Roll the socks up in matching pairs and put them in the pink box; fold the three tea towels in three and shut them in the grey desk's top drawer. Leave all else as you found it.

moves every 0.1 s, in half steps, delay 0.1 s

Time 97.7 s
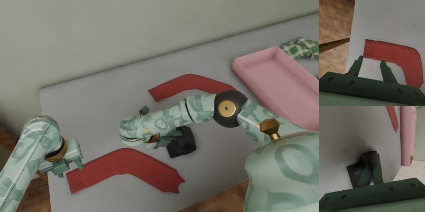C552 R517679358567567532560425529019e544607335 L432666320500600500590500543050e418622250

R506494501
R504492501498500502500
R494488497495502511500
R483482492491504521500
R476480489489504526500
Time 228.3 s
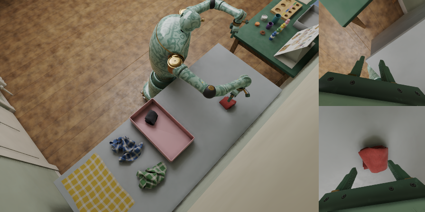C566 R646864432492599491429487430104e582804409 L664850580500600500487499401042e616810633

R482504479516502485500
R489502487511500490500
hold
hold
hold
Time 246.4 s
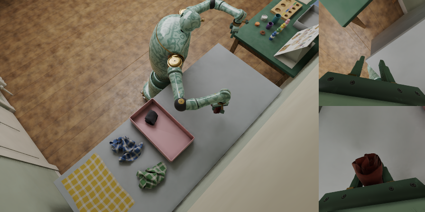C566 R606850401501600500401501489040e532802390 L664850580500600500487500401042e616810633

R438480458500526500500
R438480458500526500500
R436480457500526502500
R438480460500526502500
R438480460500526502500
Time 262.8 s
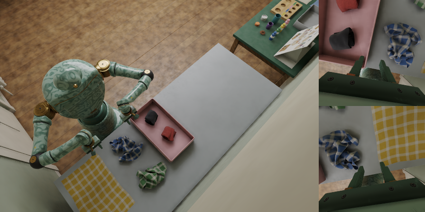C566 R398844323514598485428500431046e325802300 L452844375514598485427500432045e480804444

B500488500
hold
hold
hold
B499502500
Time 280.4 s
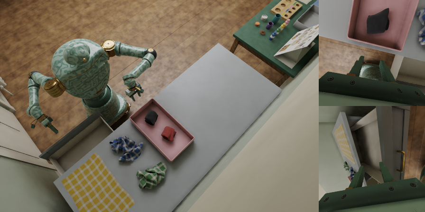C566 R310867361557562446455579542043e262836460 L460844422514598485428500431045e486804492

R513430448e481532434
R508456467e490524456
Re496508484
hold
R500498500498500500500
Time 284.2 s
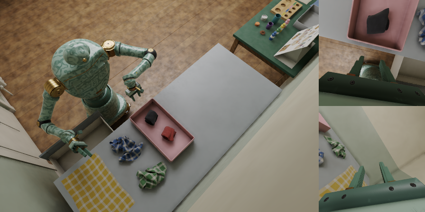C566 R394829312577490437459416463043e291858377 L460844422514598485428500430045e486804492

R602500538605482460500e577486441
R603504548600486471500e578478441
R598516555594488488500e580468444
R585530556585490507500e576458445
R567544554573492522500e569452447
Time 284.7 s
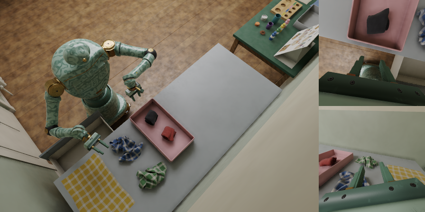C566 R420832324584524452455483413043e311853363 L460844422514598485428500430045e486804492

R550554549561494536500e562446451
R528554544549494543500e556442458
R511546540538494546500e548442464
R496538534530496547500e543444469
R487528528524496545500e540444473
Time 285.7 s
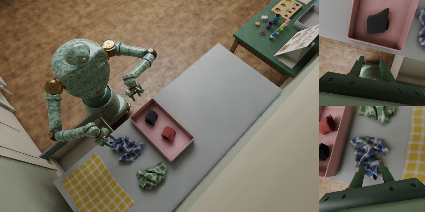C566 R422848338545588484460504409043e330829349 L460844422514598485428500430045e486804492

R481494501503500521500
R485494501502500515500
R489494501501500511500
R492496500
hold
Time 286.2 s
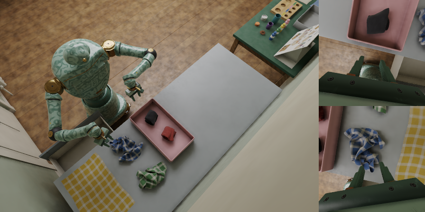C566 R418847339532594486460500409043e333823347 L460844422514598485428500431045e486805492

hold
hold
B501497495
B504489483
B509478467
B513467452
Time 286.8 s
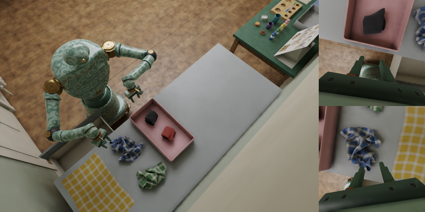C566 R412846334531594485457500410043e329822346 L457844417514598484426500433045e486805488

B515459441
B516454434
B517452430
B516453431
B515457438
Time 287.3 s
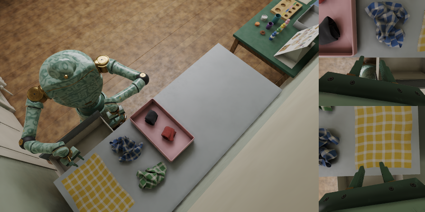C566 R366847302527594479438500422043e290822333 L427844373510598482413500451045e473805439

B513464449
B510474463
R503498505500500502500 B505486479
hold
R505496505
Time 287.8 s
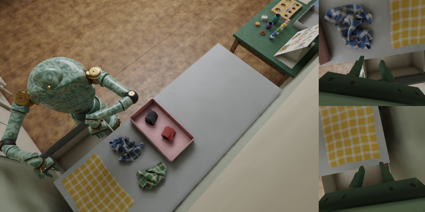C566 R333847289524594475427500431043e259822330 L404844350508598481407500464045e456804404

hold
hold
hold
hold
hold
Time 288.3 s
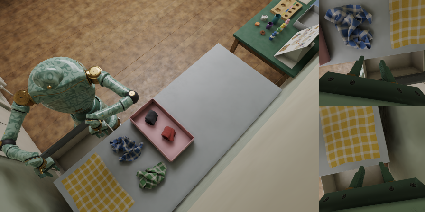C566 R334847289523594475428500431043e259822330 L405844350508598481407500463045e456805405

hold
R500502500 L497502497500498500500
R501516496501502502500 L480520481500490500500
R502534490505502503500 L462538462500482500497
R502544484507502506500 L450548451500478500500
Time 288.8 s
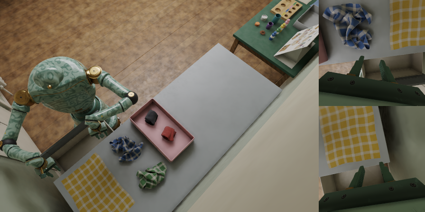C566 R334850288522595477427500432043e260824330 L401848346509598482410500457042e453806400

R502544484505502505500 L450548451498476500500
R503542486505504505500 L450548453498476500500
R503542488505504503497 L450550453498476500500e442530451
R501542486505502505500 L450550451498476500500e439534454
R501544486505502505500 L450550451498476500497
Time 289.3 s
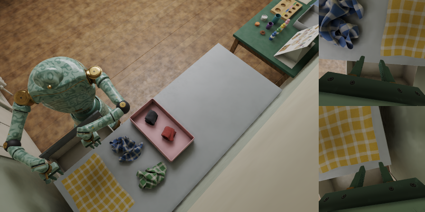C566 R335861284517597481425500434040e264827330 L390859335513598484420501441042e442810389

R503544486505504505500 L450548451498476500500
R503542486503504503500 L454548454498478501500
R502538490501502502500 L469542468498486501500
R503534497 L487538485
R504532501 L500536494
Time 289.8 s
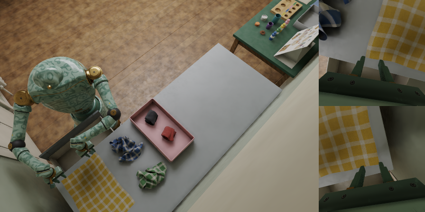C566 R336873281513598484424500435040e269832331 L379872324515598486431501428039e425818379

R502534499 L501536496
R500536498 L499536496
R502532499 L499532496
R502518500 L500520498
hold
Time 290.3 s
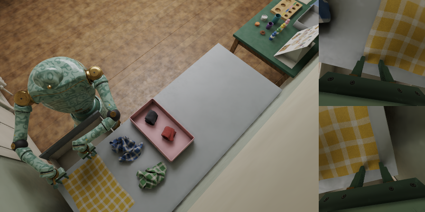C566 R336881280513598484424500435040e270835332 L380881322515598486431500428039e424823380

hold
R500500500
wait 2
L500500498
R503500497 L503500497
L505500497
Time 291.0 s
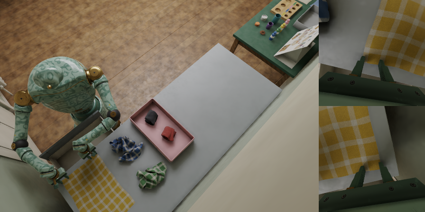C566 R336881280513598484424500435040e271835332 L380881322515598486431500428039e424824380

R502500499
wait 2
L500500500
R500502500 L500502500
R500504500
L500504500
R500506500
hold
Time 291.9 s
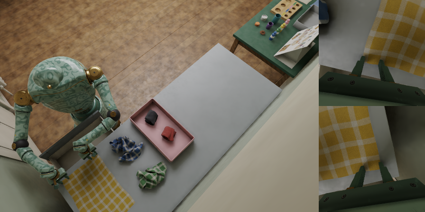C566 R337881280514598484424500435040e271835332 L380881322515598486431500428040e424824380

R502506500500500500495 L500504500500498500496
R504506501 L499506498
R503506503500500502495 L497504497500500500495
R503506503 L495504497
R503506503500500500495 L497504495500500500494
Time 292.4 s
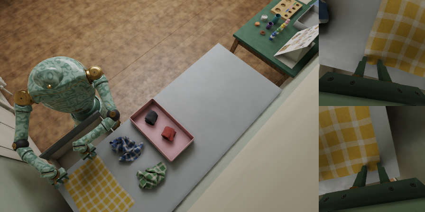C566 R338881280513598484424500435030e272835332 L380881321515598486431500428031e423824380

R505506505 L497504495
R503506505500500500495 L497504495500500500495
R505506505 L495504497
R503506503500500502495 L495504497500500500495
R505506503 L495506497
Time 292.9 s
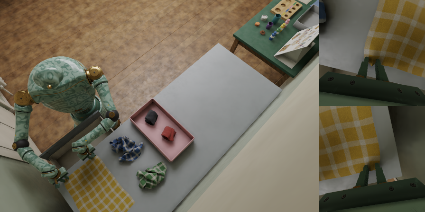C566 R339881281514598484424500435015e272836332 L379881320515598486431500428016e421824379

R503506503500500500495 L497506497500500500495
R505506505 L497504497
R503506503502500500497 L497504495500500500497
R505508503 L497506495
R503506503500500500495 L497504497500500500495
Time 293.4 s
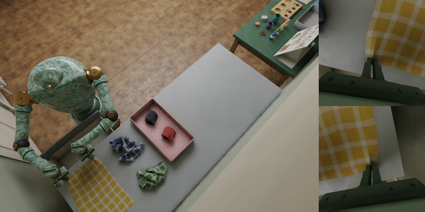C566 R340881282514598484424500435005e273836332 L378881319515598486431500428007e420824378

R503506505 L495504497
R501508502 L497506497
hold
hold
R501506502
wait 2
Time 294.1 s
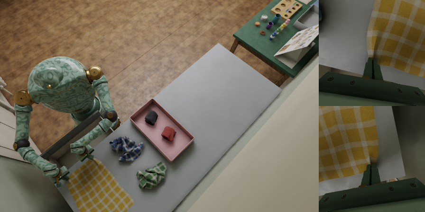C566 R341881283514598483424500435002e273836332 L377881318516598486431500428002e419824378

R502492500 L500490498
R504476501 L503474497
R502454500501498502500 L502454499500500502500
R499440504501496502500 L500440502
R497432503501496502500 L498432501501502502500
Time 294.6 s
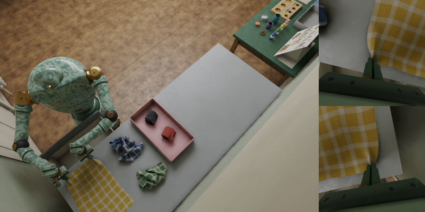C566 R341875282513598484424500434002e273834331 L377875318515598486431500428002e420821378

R495434503 L498434501
R497436503504496501500 L498434501501502502500
R497436503 L500434502501502502500
R497434503501496502500 L500434502
R497434503501496502500 L498436501502502500500
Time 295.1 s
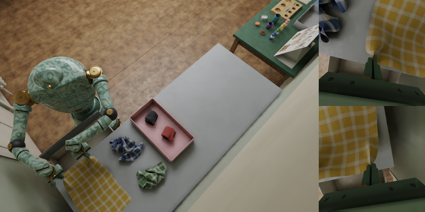C566 R340858283513598487427500432002e273824328 L377858318513598486430499429002e422810376

R497434503501496502500 L498436501502502500500
R497440503503496503500 L498438501501502502500
R499462504 L500460502
R500484502
hold
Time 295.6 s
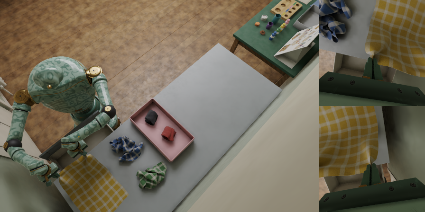C566 R340845284511599488429500430002e274814326 L377844319511599487429499430002e421800376

hold
L500498502
R500496502 L500494502
R500488502e497488503 L500488502e497484503
R500478502498500500500e495472505 L500480502e494468507
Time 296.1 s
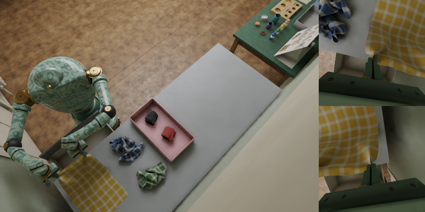C566 R340844284511599489429500430002e274813326 L377844318512599487429500430002e421799376

R499468504e496460509 L499470504e491456510
R499464504e500454510 L499464504e491452512
R500456502e501448513 L500456502e488446514
R500450502e503444513 L500450502e486442513
R500442502e505440514 L498442501e486438513
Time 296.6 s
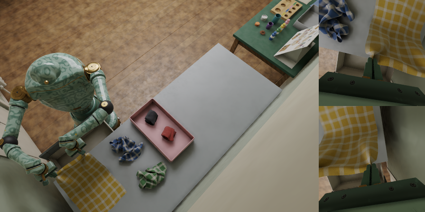C566 R340833284511599488429500430002e275800329 L377833319512599487429500430002e419785379

R500448502e505446514 L500448502e486446513
R500452502e505450514 L500452500e487450511
R500460500e505456514 L500458500498500500500e489456512
R500458500e505456514 L500458502e489458510
R500460502e505456512 L500460502e489460510
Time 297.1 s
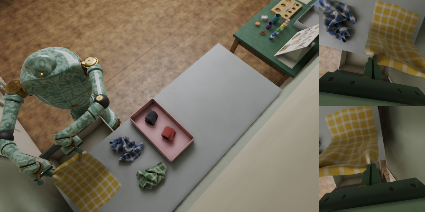C566 R340821284512599488429500430002e276787332 L377821319512598487429499430002e415772382

R500456502498500500500e503454511 L500458502e487458509
R500458500e505456512 L500458502e487458509
R500456500e507454512 L500456502e487456509
R500454502e507452512 L500454502e487454509
R500450502e507448512 L502452500e487452509
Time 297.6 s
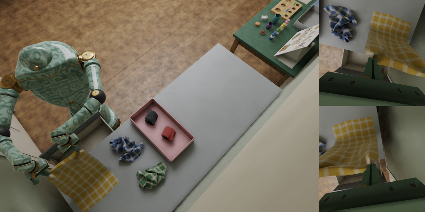C566 R340810284512598487429499430002e278775335 L377810319512598487429499430002e412761385

R500454502e507450512 L500454500e488454507
R500454502e510452511 L500454502e488456507
R500454500e510452511 L500454502e488454507
R500452500e510450511 L500452500e488454507
R500452502500500500500e508450510 L500452500500500500500e488454507
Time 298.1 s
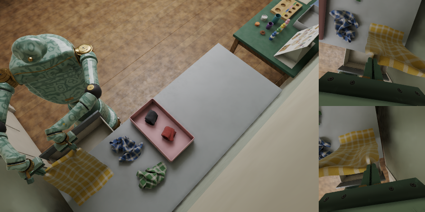C566 R340798284512599487429499430002e281762338 L377798319512598487429499430002e409749387

R500452502e508450510 L500452502e488456505
R500450500e510450509 L500450502e488454505
R500454500e508454508 L500454500e490458506
R500458502e508456508 L500458500e491460504
R500456502e508456508 L500458502e491460504
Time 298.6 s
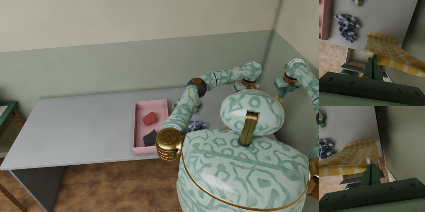C541 R650697489499599517600500507002e656661409 L599697487499598518600499507002e531649453

R500454500500500500500e487452500 L499454498e504456491
R499454498e487452500 L499452498e504456491
R499452498e488452499 L499452498e504456491
R500450500e489452501 L500452500e504456491
R500456500e489456501 L500456500500500500500e505460493
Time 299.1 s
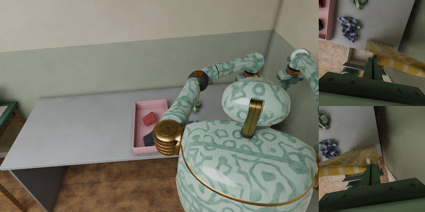C541 R650686489499599517600500507002e654651409 L599686487499598518600499507002e532639451

R500462500e491460500 L499462498e504464494
R499468498e493464499 L497468499e502466495
R499476498e496474500 L498476501e501476497
R499484498e496486502 L500484500
Re497498504
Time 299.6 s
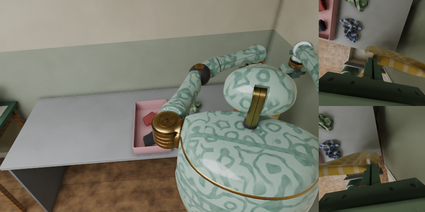C541 R650679489499599517600500507002e652641409 L599678487499598517600500507002e533630450

R500496500
hold
hold
hold
hold
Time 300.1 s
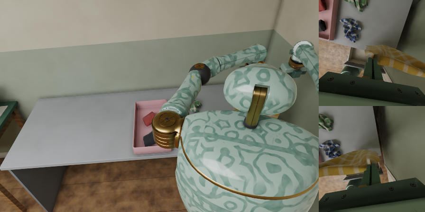C541 R650678489499599517600500507002e651641409 L599678487499598517600499507002e533630450

hold
hold
hold
hold
hold
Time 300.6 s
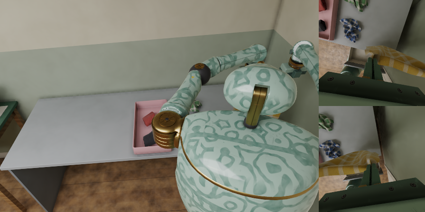C541 R650678489499599517600500507002e651641409 L599678487499598517600500507002e533630450

hold
hold
hold
hold
hold
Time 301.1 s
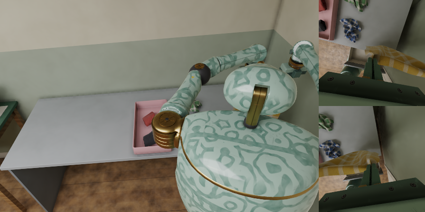C541 R650678489499599517600500507002e651641409 L599678487499598517600500507002e533630450

hold
hold
hold
hold
hold
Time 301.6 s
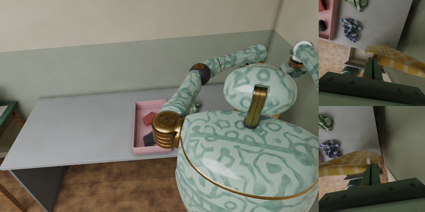C541 R650678489499599517600500507002e651641409 L599678487499598517600500507002e533630450

hold
R481496480500504500500 L482496487500506500500
R462494461500510500500 L465496475500510500500
R453496447500512500500 L455494469498512501500
R453494445498512501500 L454494467498512501500
R455496446498512501500 L457494468498512501500
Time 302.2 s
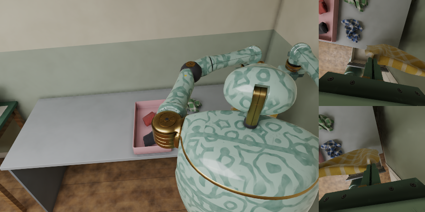C541 R642677482501598518600499501002e658644405 L592677483500598518600500500002e524629454

R456496448499512503500 L457496468498512501500
R454496449499512503500 L457494468498512501500
R454494449498512501500 L457494468498512501500
R454494449498512501500 L457494468498512501500
R454496449498514501500 L457496468500512500500
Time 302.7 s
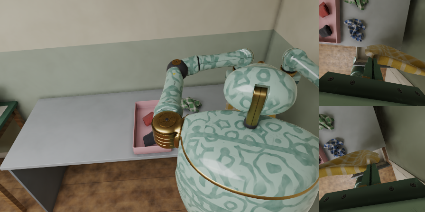C541 R631676469502598518600500490002e665644399 L582676475502598517599500489002e510628457

R454496449498514501500 L457496468500512500500
R454494449498512501500 L457494468498512501500e454504503
R453494447499512503500 L457494468498512501500
R453494447501512502500 L457496468498512501500
R456494448500512500500 L457496468499512503500
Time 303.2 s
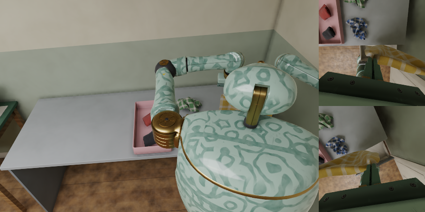C541 R618675455504598517598500478002e668638397 L569675466504598517598499478002e495628458

R454494449498512501500e496480504 L457494468498512501500
R454494449498514501500e496480504 L458496470500512500500
R456496453498512501500e496478504 L461496471500512500500
R473496469500508500500e494486505 L475496481
Re498494501 L491498491
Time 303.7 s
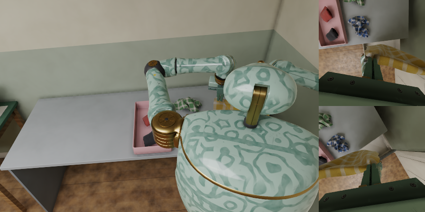C541 R608674444505598517595500469002e667634397 L560674460506598517595500469002e486627457

hold
hold
hold
R497498499
hold
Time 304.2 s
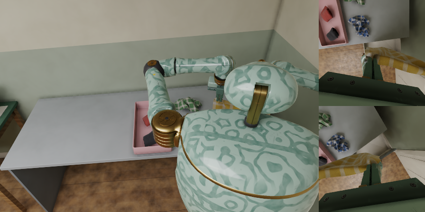C541 R608674443505598516595500468002e667633397 L560674459505599516595500469002e485627457

R497498499
hold
hold
hold
hold
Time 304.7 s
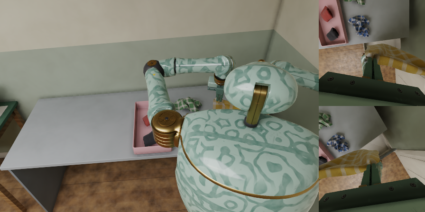C541 R608674443505598516595500468002e667633398 L560674459505599516595500469002e485627457

B500502501
R500498500 B499505502
B498509502
B497513503
B497517505
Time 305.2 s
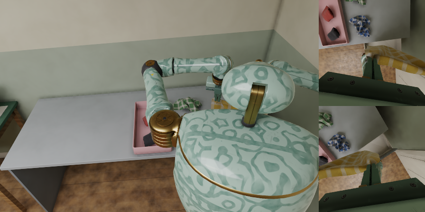C541 R604674444505599516595500469002e663633399 L556674460505599516595500469002e481627457

B496520507
B495523507
B494527508
B494530509
B494533510
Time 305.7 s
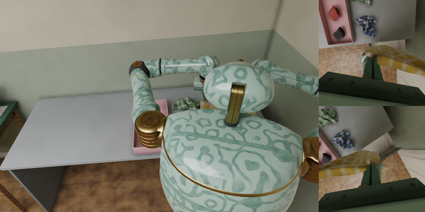C541 R591674446505599517596500471002e652632402 L542674461505599516596500472002e469627456

B493536511
B492538512
B491541512
B491543513
B490546514
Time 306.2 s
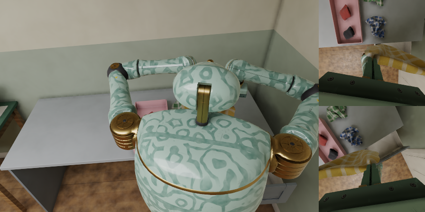C541 R567674450504599517597500475002e631632408 L518674463504599517597500476002e446627455

B490547514
B490549515
B489551516
B489553516
B489553516
